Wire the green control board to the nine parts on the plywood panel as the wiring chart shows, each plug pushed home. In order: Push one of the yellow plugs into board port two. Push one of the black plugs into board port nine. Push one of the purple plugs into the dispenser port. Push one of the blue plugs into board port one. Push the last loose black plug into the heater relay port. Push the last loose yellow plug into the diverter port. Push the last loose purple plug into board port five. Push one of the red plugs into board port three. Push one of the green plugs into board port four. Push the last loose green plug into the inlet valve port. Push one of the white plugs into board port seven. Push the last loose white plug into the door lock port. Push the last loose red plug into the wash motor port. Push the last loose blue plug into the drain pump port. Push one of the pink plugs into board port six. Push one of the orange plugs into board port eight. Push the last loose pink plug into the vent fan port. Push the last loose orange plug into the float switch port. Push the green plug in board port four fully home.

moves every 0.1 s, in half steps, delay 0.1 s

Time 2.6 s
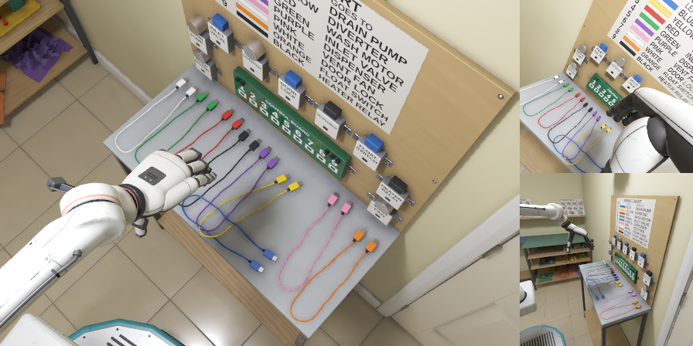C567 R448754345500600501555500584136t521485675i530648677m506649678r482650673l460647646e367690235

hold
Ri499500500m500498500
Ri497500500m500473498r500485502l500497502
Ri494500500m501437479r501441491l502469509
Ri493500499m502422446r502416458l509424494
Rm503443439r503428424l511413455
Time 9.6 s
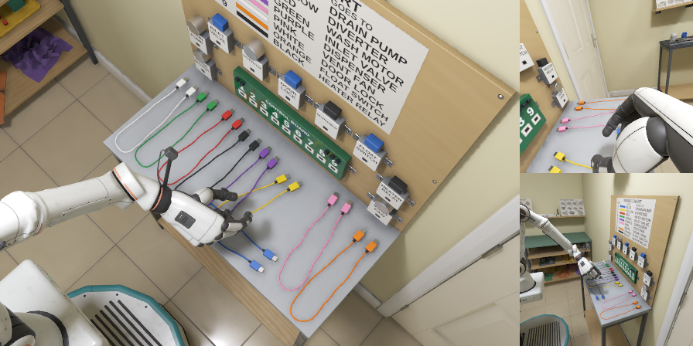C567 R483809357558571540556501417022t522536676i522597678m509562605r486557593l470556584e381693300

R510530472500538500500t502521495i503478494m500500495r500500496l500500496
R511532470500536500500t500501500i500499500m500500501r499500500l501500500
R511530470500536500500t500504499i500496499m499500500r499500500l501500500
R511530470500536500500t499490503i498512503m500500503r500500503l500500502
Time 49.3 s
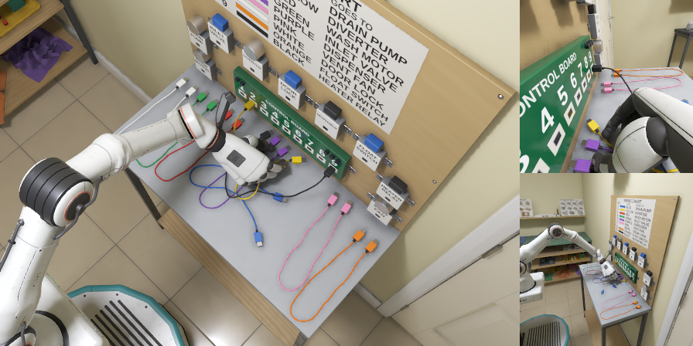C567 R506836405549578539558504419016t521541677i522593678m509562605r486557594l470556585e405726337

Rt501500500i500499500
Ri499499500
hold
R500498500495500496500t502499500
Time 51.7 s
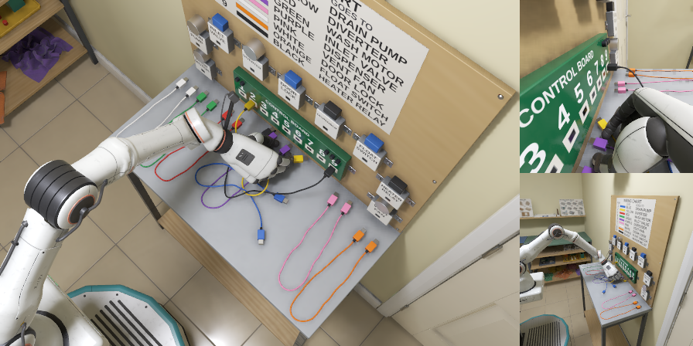C567 R509836409545577546568504427014t521541677i522591678m509562605r486557594l470556585e406726335

R500500496t500504500i499498501
R501500492t500505500
R502502490t500505500i500495500
Rt500504500i500495500
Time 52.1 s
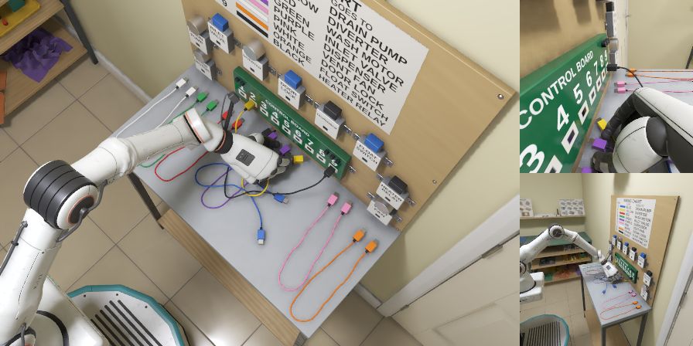C567 R510836408545577545568504427010t521544677i522588678m509562605r486557594l470556585e407726335

Rt500504500i500495500
Rt500504500i500495500
Rt500501499i500497499
Rt500508498i501491498m500500498r500500498l500500498
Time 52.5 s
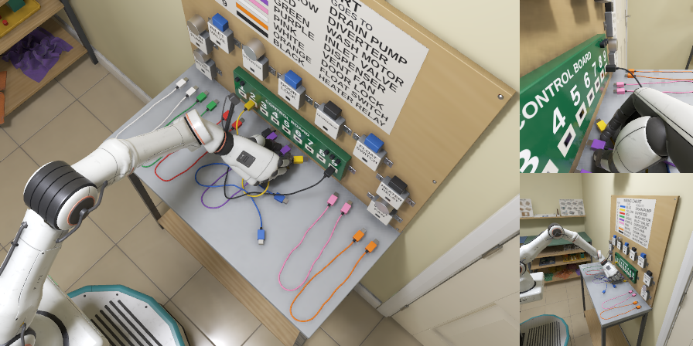C567 R510836407545577545568504427004t521547677i522584679m509562605r486557594l470556585e407725335

Rt501514496i502485495m500500495r500500496l500500496
Rt501517496i502483495r500500496l501500496
Rm500500495r500500496l501501496
Rm500500496r500500496l501501496
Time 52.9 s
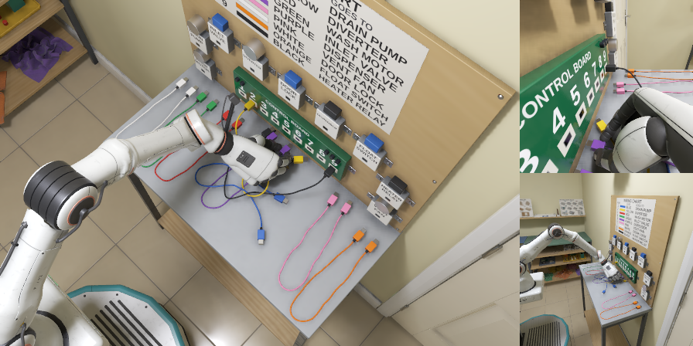C567 R510836407545577545568504427003t521548677i522582678m509562601r486557590l470556581e407725335

Rt502517495i503483494m500500496r500501496
R498502499m500500496r500501496l500501497
Rm500500496r500501496l500501497
Rt501517495m500500496r500501496l500501497
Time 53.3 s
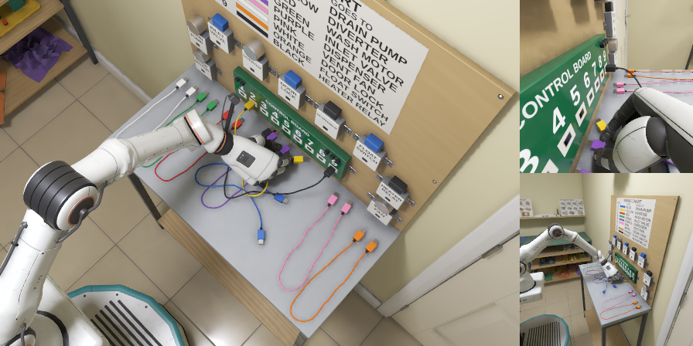C567 R510836407545577545568504427003t522549677i523582679m509563596r486558585l470557577e407725335

Rm500500496r500501496l500501497
Rm500500496l500501497
Rm500501496r500502498l500501498
hold
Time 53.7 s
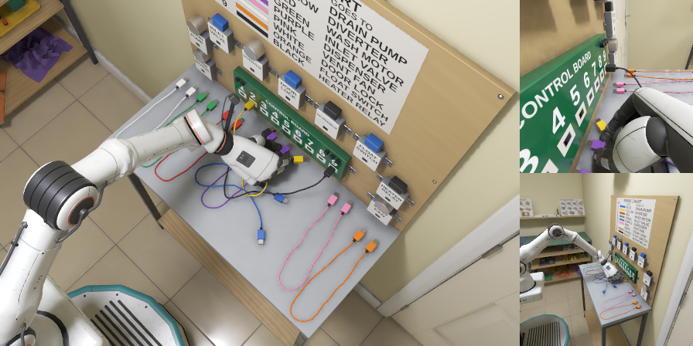C567 R510836407545577545568504426003t522549677i523582679m509563592r486559581l469559573e407725335

R496500499t502519494i503481493r499502499
R485496488t501520494i503480493
R473492475
R467484468t502518495i503482494r500501499
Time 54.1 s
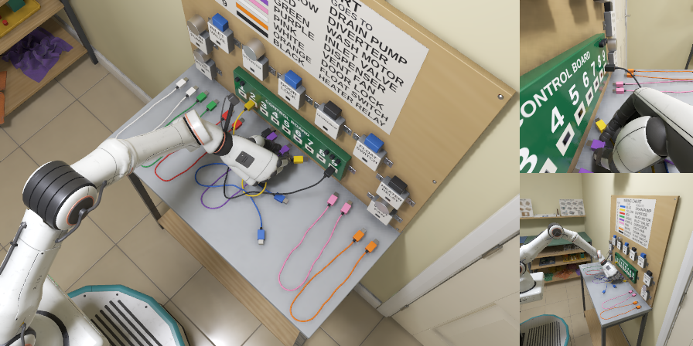C567 R508836406545577545568504427003t521549677i523582679m509564589r485561580l469559573e405723333

R469474467t502516496i503484495
R473458464t502518495i503482494
R478442462t502520494i503480493
R492426463501498498500t502521493i503478492
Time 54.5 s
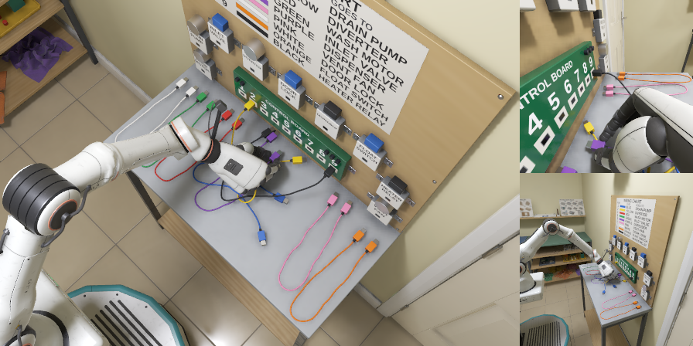C567 R502831399545577546568504427003t521549677i523582679m509564589r485561579l469559572e401716329

R506418466501498496500
R510428474500498496500
R506448483500498496500
R503474491
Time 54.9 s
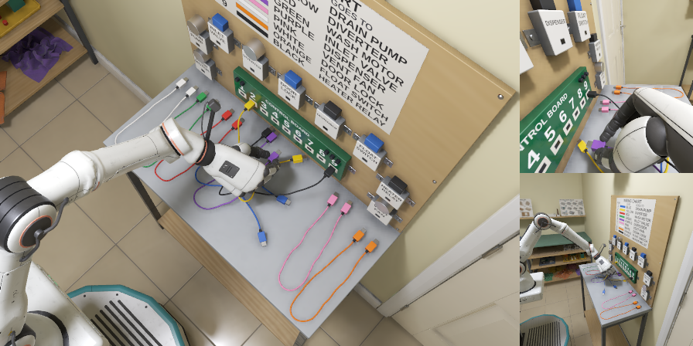C567 R502814392546575547569502428003t520549677i522582679m509564589r485561579l469559572e395705318

R502490494t502515496i502484495
Rt502517495i503482494
Rt503519494i504480493
Rt503521493i504478492
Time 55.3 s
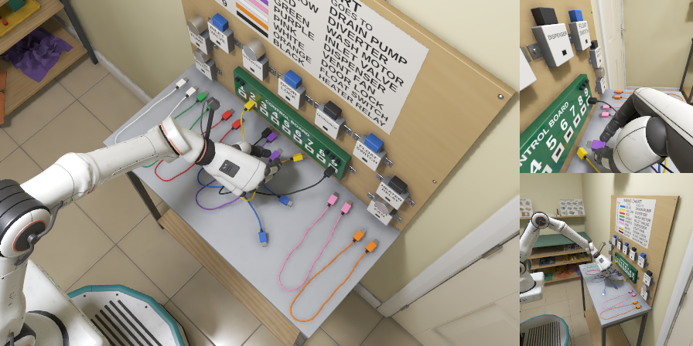C567 R502812392547575547569502428003t520549677i522582679m509564589r485561579l469559572e395705317

hold
hold
R512484479497492503500
R524468460491486507500
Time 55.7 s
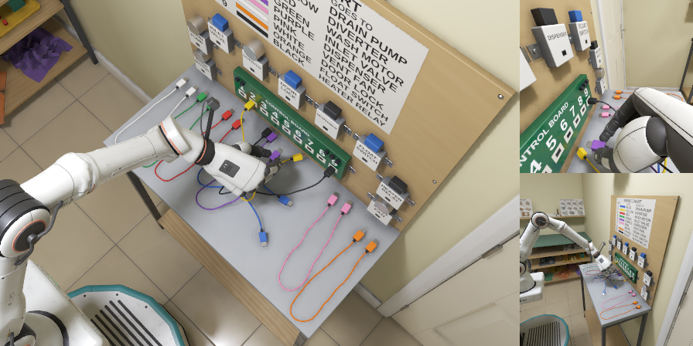C567 R502812391546575547570502428002t520549677i523582679m509564589r485561579l469559572e395704316

R530456447490482509500
R531456445488480508500
R529460451489482507500
R525468462492486505500
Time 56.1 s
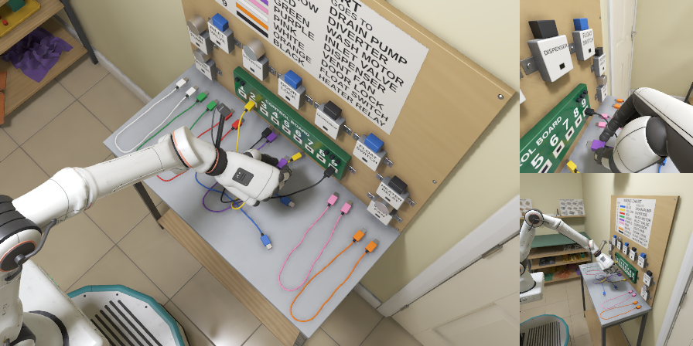C567 R508803381536581546579501438002t520549677i523582679m509564589r486561579l469559572e394699306

R515478476494492504500t502518494i502481493
R503490491497498501500t503520494i503479493
Rt503518494i503481493
Rt502513497i502487496
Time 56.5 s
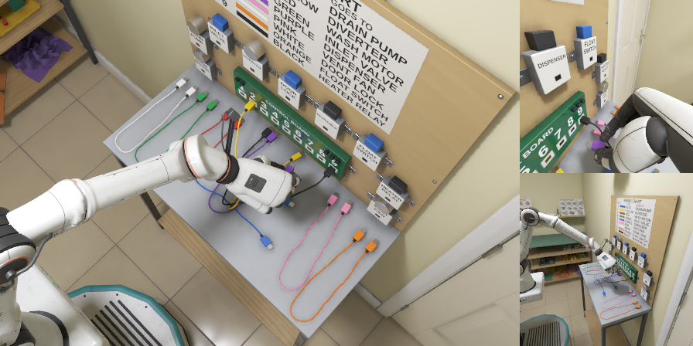C567 R511800377531584545582500442003t520549677i522582679m509564589r486561579l469559572e394698304

Rt502511497i502488496
hold
R503480499501502498500i502489497
R507458498503504497500
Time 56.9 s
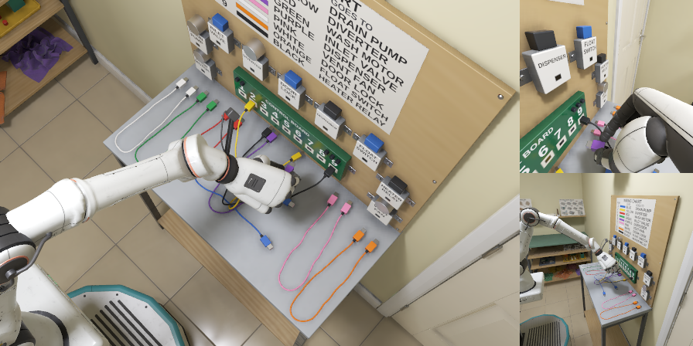C567 R511800377532584544582500442003t520548677i523582679m509564589r486561579l469559572e394698304

R512432496508508496500
R514414492511512493500t501511497i501488496
R517404496512512492500t501513496i501486495
R521406501510514491500t502515496i502484495
